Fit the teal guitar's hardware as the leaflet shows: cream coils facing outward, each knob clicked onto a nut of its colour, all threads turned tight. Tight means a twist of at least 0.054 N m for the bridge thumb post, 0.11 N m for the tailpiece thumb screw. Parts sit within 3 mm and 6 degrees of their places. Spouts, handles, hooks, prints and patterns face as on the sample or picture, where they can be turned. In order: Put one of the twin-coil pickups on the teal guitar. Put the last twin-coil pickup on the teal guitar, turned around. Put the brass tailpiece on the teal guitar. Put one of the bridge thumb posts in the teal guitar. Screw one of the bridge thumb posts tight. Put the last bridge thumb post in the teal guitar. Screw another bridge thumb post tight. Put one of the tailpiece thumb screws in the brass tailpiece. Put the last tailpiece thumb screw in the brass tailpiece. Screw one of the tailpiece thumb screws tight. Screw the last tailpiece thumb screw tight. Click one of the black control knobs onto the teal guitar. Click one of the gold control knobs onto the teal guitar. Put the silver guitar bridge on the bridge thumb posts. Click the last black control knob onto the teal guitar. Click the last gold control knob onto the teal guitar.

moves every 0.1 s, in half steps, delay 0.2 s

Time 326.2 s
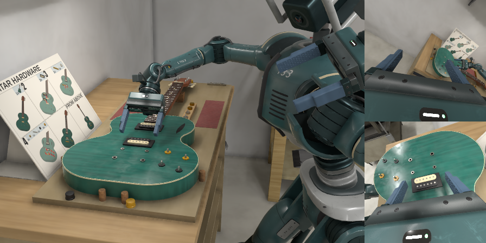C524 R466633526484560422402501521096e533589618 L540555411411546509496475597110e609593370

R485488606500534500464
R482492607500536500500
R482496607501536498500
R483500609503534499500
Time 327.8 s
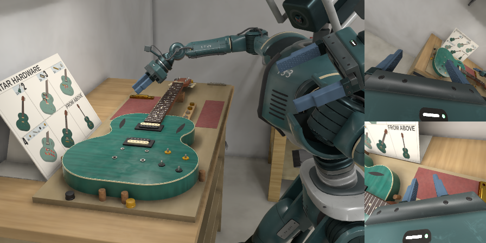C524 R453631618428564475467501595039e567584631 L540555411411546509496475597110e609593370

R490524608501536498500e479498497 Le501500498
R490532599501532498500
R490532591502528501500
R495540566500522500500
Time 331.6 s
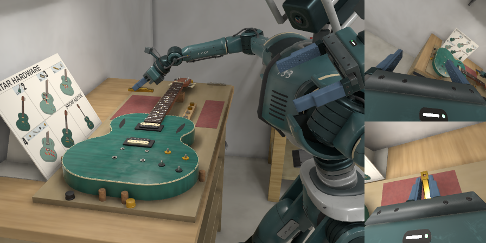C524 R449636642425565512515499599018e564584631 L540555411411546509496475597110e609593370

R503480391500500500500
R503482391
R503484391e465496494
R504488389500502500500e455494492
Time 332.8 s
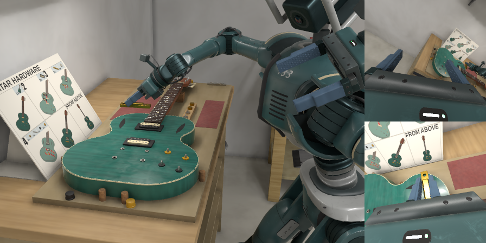C524 R452626570425565513516499599018e539582622 L540555411411546509496475597110e609593370

R504502389500502500500e418500426
R505502392e423502419
R505504392e431504412
R504506389e436506406
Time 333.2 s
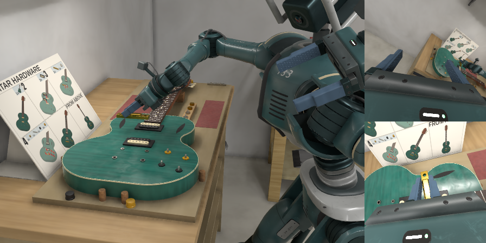C524 R453626548425565513517499599018e521582608 L540555411411546509496475597110e609593370

R504510389e445510401
R504514393e455512403
R503518400500500500500e465514406
R504524418
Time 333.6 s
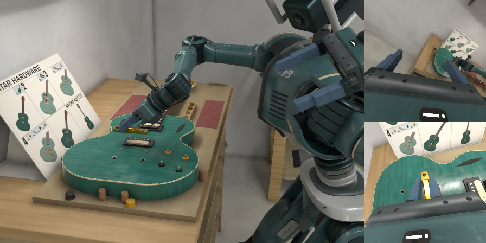C524 R454627524425565514517499598018e507583587 L540555411411546509496475597110e609593370

R504526440
R502522468
R500514487
R499508497
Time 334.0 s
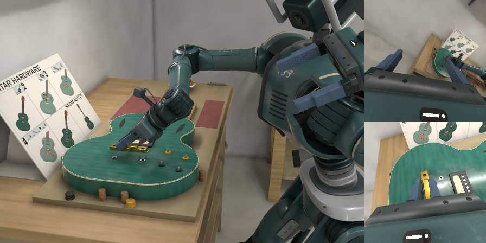C524 R455633503425565514518499598018e501587570 L540555411411546509496475597110e609593370

R500504500
R500500500
hold
hold
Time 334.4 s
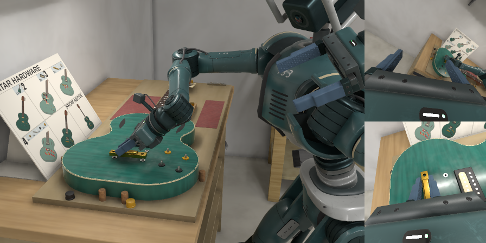C524 R455635501425565514518499598018e501588568 L540555411411546509496475597110e609593370

R500502500500502500500
R500508500499502497500
R500510500
R500508500
R500508500
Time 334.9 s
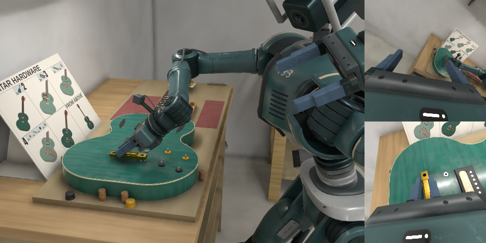C524 R455636501426565514518499598018e501589568 L540555411411546509496475597110e609593370

hold
hold
R502504501500500500510
R502504501500500500508
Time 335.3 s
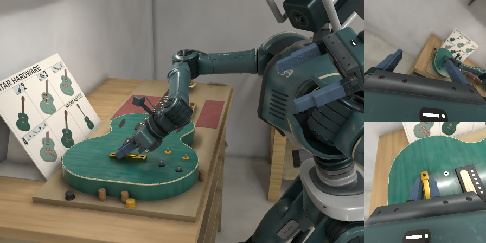C524 R455637501426565514518499598018e501590568 L540555411411546509496475597110e609593370

hold
hold
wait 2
R500484500
R500466500501500498500
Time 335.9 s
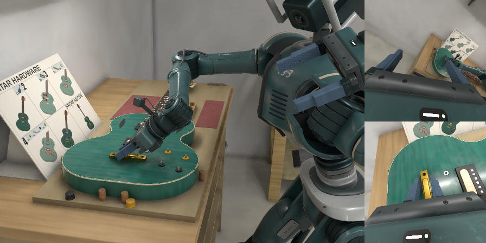C524 R455638501426565514518499598026e501590568 L540555411411546509496475597110e609593370

R505458509499498497500
R510460520498494495511
R521468543499488488500
R533476566498484481500
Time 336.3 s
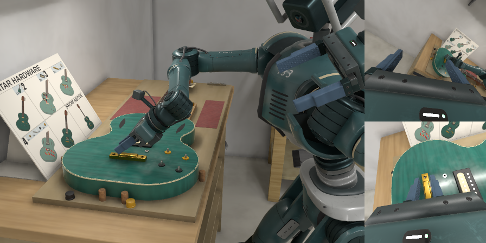C524 R456633501426566514518499598026e501587569 L540555411411546509496475597110e609593370

R541484582498480477500e541480610
R544490590499478475500e555480613 Le502498501
R546494590499478475500
R546498590499478475500
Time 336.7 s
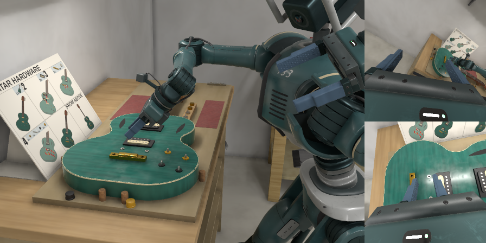C524 R462626515434575505506499600037e507583587 L540555411411546509497475597110e609593370

R545500592501478474500
R547502593503478475500
R547504593503478475500
R546506595505478476500
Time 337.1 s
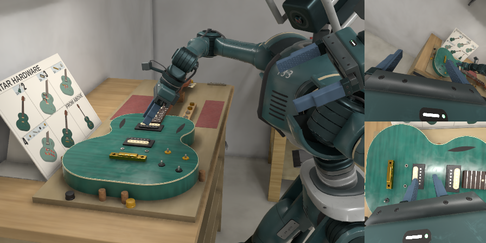C524 R472625535450586495489500599037e523581610 L540555411411546509497475597110e609593370

R547510596508476475500
R548512594508476475500
R546514595509478476500
R546518595509478477500
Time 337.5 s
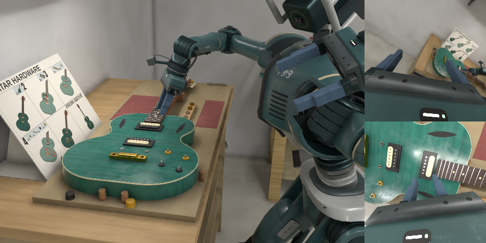C524 R483626556468594490472500596037e542581624 L540555411411546509497475597110e609593370

R546522595510478478500
R544526594511478477500
R540534588512478479500
R536540579510482483500
